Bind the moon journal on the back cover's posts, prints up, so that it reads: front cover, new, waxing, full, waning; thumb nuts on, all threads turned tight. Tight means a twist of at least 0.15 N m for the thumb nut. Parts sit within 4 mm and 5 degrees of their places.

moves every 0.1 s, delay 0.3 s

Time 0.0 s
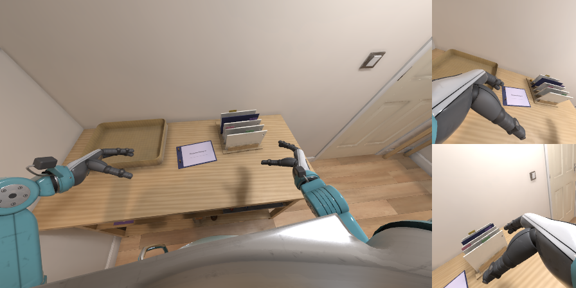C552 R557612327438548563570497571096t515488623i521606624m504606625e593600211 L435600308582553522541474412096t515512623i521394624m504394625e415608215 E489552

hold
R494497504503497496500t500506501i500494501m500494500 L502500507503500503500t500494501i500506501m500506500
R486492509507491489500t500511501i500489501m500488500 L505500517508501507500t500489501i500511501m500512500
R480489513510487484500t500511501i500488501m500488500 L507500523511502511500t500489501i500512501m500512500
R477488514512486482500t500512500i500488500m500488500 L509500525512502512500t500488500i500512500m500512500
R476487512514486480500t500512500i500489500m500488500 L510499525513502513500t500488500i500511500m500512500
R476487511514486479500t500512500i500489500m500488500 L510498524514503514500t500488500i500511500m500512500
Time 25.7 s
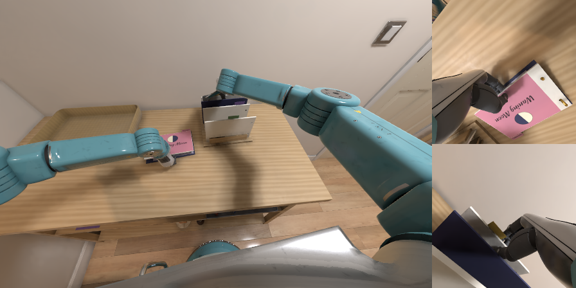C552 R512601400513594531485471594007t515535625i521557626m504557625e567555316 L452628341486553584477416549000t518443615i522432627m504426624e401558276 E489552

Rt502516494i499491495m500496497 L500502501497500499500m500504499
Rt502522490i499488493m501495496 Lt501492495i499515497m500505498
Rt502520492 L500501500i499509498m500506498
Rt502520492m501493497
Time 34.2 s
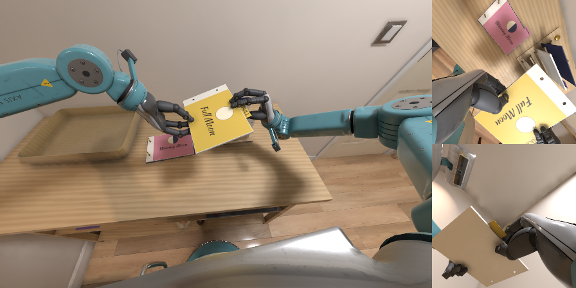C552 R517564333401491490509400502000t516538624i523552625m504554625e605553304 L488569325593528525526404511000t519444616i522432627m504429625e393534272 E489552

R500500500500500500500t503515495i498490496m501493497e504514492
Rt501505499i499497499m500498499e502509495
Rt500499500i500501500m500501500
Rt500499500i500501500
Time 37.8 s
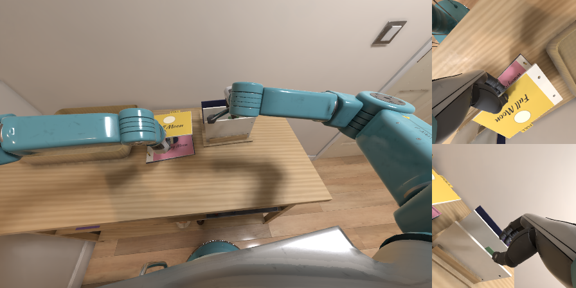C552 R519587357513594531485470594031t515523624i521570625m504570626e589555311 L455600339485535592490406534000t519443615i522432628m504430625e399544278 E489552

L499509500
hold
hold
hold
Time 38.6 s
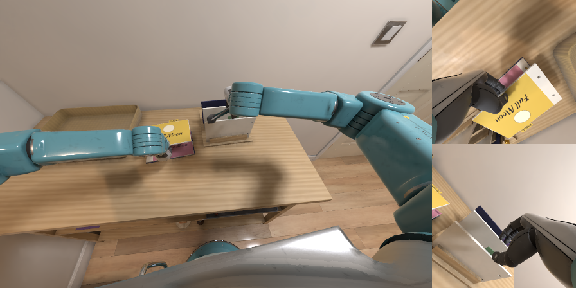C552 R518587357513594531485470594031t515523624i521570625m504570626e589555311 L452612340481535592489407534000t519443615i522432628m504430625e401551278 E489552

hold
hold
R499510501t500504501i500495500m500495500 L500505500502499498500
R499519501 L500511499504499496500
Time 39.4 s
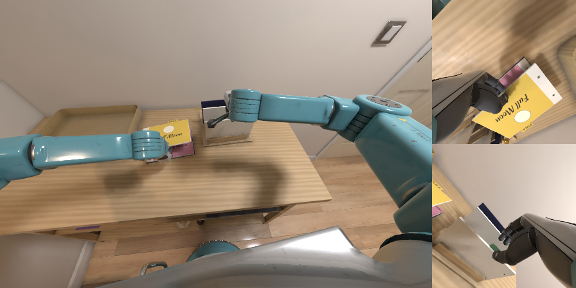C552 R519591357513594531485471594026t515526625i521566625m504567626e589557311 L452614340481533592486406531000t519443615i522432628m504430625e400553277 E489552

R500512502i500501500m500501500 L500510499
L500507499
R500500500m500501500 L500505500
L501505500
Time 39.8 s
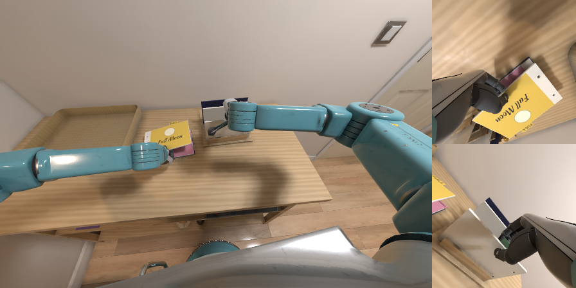C552 R518600358513594531485471594017t515531624i521563625m504564625e589560310 L452620340482529594478406524000t519443615i522432628m504430625e398558273 E489552

L501503500
L500502501
L499502500
L498502499
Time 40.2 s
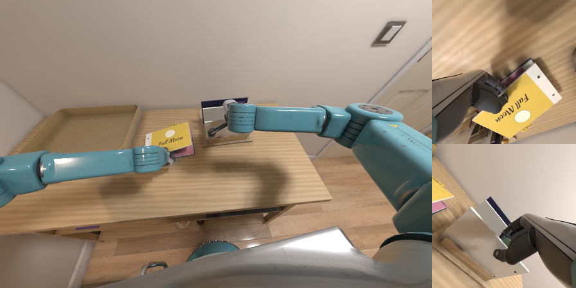C552 R518601358513594531485470594021t515529624i521565625m504565625e589561310 L451622340482528594478406524000t519443615i522432628m504430625e398560273 E489552

L499502498
L501502499
L501502500e501498502
hold
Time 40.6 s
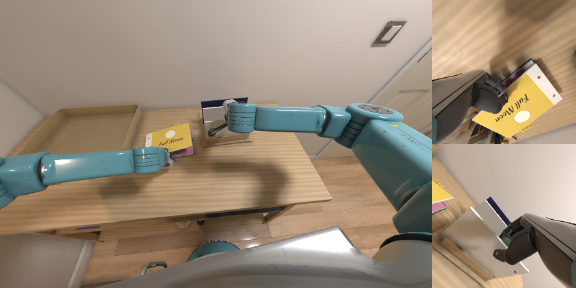C552 R518601358513594531485470594021t515529624i521565625m504565625e589561310 L451623340482528594478406524000t519443615i522432628m504430625e398560273 E489552

L500500501
hold
hold
hold
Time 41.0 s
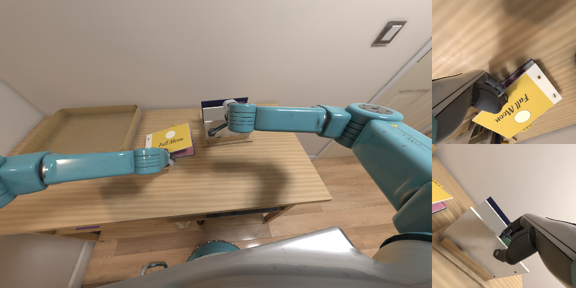C552 R518601358513594531485470594021t515529624i521565625m504565625e589561310 L451624340482528594478406524000t519443615i522432628m504430625e398560273 E489552

Rt500505500i500496500m500495500 L499502501494501499500i499511498m501497500
L499503502489502497500m501496500
Ri500496500m500495500 L499502502486503496500m501495500
Rt500504500i500495500m500495500 L499502502486503497500m500498500
Rt500504500m500495500 L500503503486503497500t502490493m500502500
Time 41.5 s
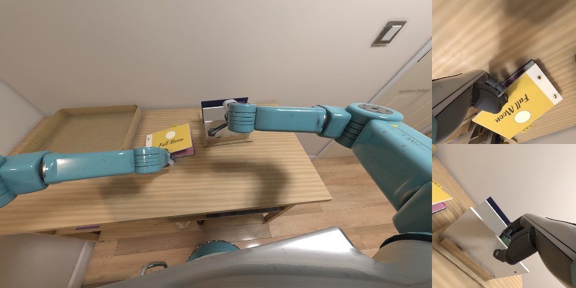C552 R518601358513594531485470594020t515530624i521564625m504564625e589561310 L451624340483532593477407528000t519443615i522431628m504430625e399559274 E489552

Ri500495500m500495500 L500503503486502497500m499503500
Rt500504500i500495500m500495500 L499503503485502497500
Rt500504500i500495500m500497500 L499503503486502497500e507493507
Rt500499500i500495500m500500499 L500502502492502497500i499509498m500504499
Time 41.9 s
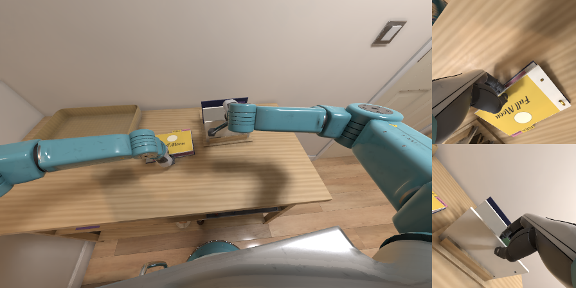C552 R518601358513594532485470594008t515535624i521559625m504557625e589561310 L451626340489551585475415547000t518442615i522431628m505425625e399555275 E489552

Rt500504499i500497499m500498499 L500502501497501499500m500506499
Rt501512496i499493497m501495498 Lm500507499
Rt502520492i499489494m501492497 Lm500509498
Rt502521491i499488494m501492496 L500500500m501510497
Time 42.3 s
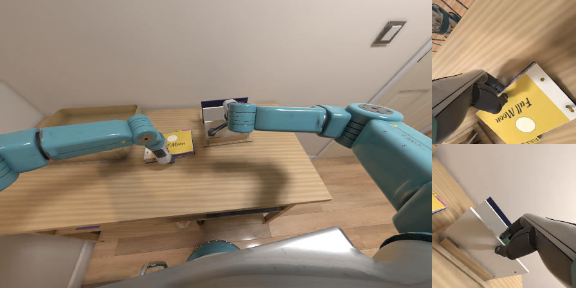C552 R518600358513594532485470594003t515537625i521554626m504555626e589561310 L451628341494565576473426561000t518442614i522429628m504427626e401553278 E489552

Rt502520492i499487494m500491496 Li500508499
hold
L500501500
hold
hold
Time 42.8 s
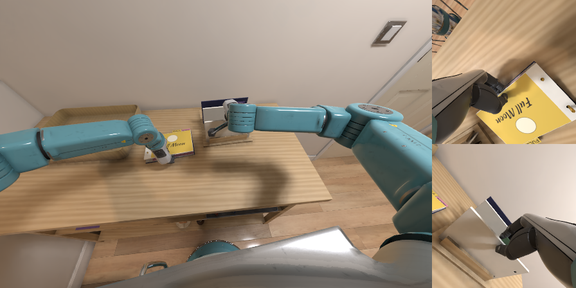C552 R518601358513594531485470594000t516539624i522553625m504554626e589561310 L451628341493565575473426562000t518442614i522429628m505428626e402553278 E489552

R500488499498500500500 Lt501492495i499506499m499500499
R500477497497500499500 Lt500497499i500502500m499500500
R500469497496500499500 Lt500501500i500499500m500499500
R500467497496500500500 L500501499t500502500i500499500
R501463496497500500500 L501501495t500502500i500498500m501499500
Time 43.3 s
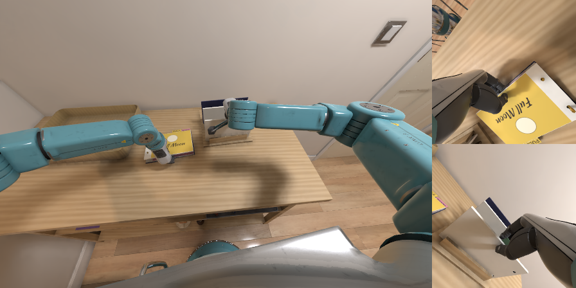C552 R518597358513595530485472595000t516539624i522553625m504554626e589560310 L451628341493565575473426562000t518442614i522429628m504427626e402553278 E489552

R501459495 L502500490t500502500i500496500m500498500
R501454494e498468505 L503500487t500510503i500492499m500495500
R500451493e498465504 L503500486t498522507i499493498m500494499
R501451493500498500500 L503498487t498525508i499495498m500495499
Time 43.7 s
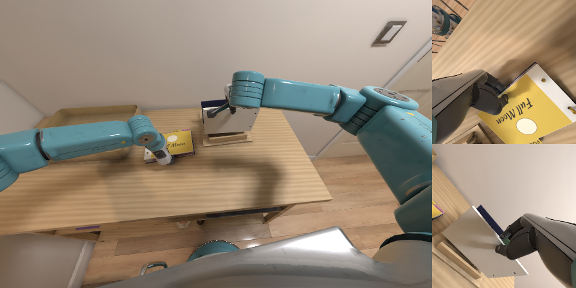C552 R519583356513596525485477596000t516539624i522553625m504553625e589553312 L452628340494566575473426562002t518445615i522429628m505426626e401553277 E489552

R501455493501495500500 L503493488t498521506i499502498m500499499
R502464493502490501500 L502485488t499513503i500505500m499502500
R501475493504485501500 L503477489500501500500t500508501i500505500m499504500
R501487492505480502500 L504474490502505499500m500505500
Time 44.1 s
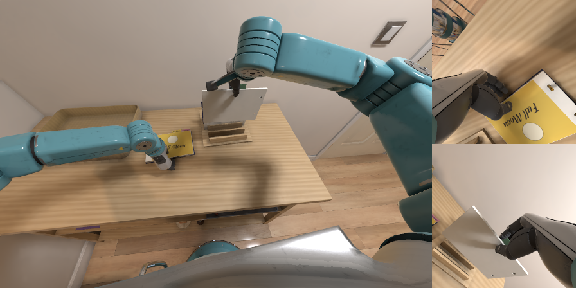C552 R519563353513596526483476596000t516539624i522553625m504553625e589540313 L453628334494566575473426562029t516466622i521423626m505420625e399553276 E489552

R501496492506476503500 L505475492503510499500t500503501m500505500
R501501492508474505500 L507478494505515499500m500505500
R502502492510473507500 L508480495507518499500e490488492
R502503491510474510500 L508481496508520499500
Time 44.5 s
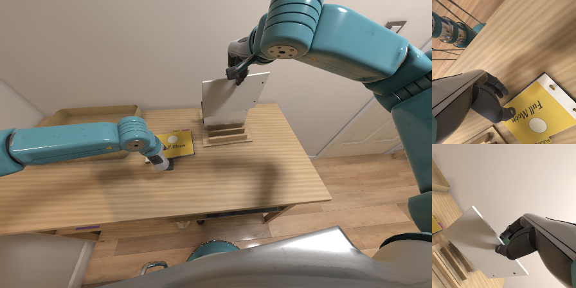C552 R519554350503594534461470587000t516539624i522553625m504553625e596536310 L454618330498564577475425562035t515476624i521428625m504425625e396549274 E489552

R502504490511475512500 L508480496507521498500
R502506490511475514500 L508480496507521498500
R502506491510476515500 L507480497507520499500
R502506492508480515500 L507482497507517499500
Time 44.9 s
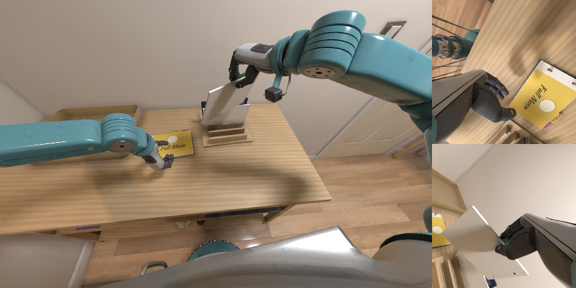C552 R519554347478587544436453561000t516539624i522553625m504553625e612542300 L459610328520556580491420559034t515477625i521429625m504429625e391544271 E489552

R502506493506484515500 L506484498506514498500
R501506494505486513500 L505486498505513499500
R499504497504490511500e505481497 L504489499503510499500
R500501499503494508500e501474501 L503493499502507499500
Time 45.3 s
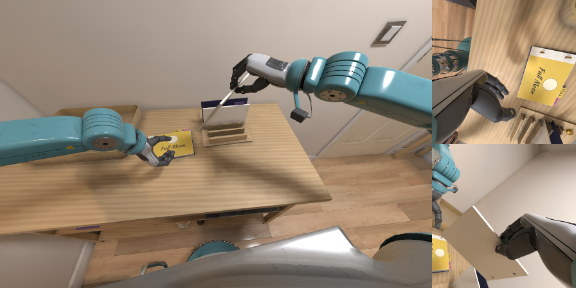C552 R518556343447573543433433532000t516539624i522553625m504553625e624546286 L463601326543548577504414551034t515477625i521429625m504429625e387541266 E489552

R502501499502496506500 L501495500502505500500
R502502499501496505500 L501495499502504500500
R501503498501495504500 L502494500502504500500e498494498
R500502497501495504500 L502495499501505499500
